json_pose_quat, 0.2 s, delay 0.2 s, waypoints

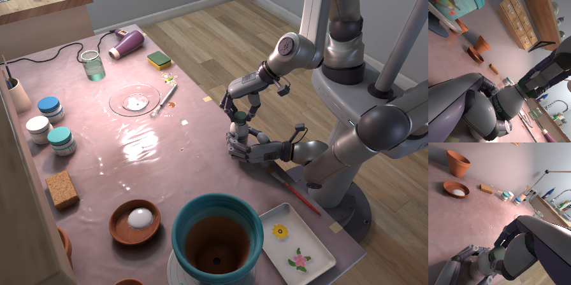R 553 8 146, 1 2 -100, 87 -50 0, 28, tips 15 28 136, 24 70 138, 6 74 138, -13 67 134. L 553 -5 62, 32 -95 -5, -95 -32 2, 42, tips 17 -20 137, 25 -78 138, 6 -79 137, -14 -81 133. Camera 887 596 779, -26 -62 -74, -92 39 0
{"right": {"position": [0.553, 0.008, 0.146], "rotation": [0.005, -0.866, -0.499, -0.007], "gripper": 0.028, "thumb": [0.015, 0.028, 0.136], "index": [0.024, 0.070, 0.138], "middle": [0.006, 0.074, 0.138], "ring": [-0.013, 0.067, 0.134]}, "left": {"position": [0.553, -0.005, 0.062], "rotation": [0.407, 0.592, -0.419, 0.556], "gripper": 0.042, "thumb": [0.017, -0.020, 0.137], "index": [0.025, -0.078, 0.138], "middle": [0.006, -0.079, 0.137], "ring": [-0.014, -0.081, 0.133]}}

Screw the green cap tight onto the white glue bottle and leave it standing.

{"right": {"position": [0.554, 0.005, 0.143], "rotation": [0.002, -0.990, -0.141, -0.004], "gripper": 0.014, "thumb": [0.019, 0.059, 0.125], "index": [0.023, 0.054, 0.132], "middle": [0.005, 0.059, 0.132], "ring": [-0.014, 0.068, 0.134]}, "left": {"rotation": [0.407, 0.592, -0.418, 0.556], "gripper": 0.028, "thumb": [0.020, -0.055, 0.126], "index": [0.023, -0.056, 0.132], "middle": [0.005, -0.067, 0.134], "ring": [-0.015, -0.077, 0.133]}}
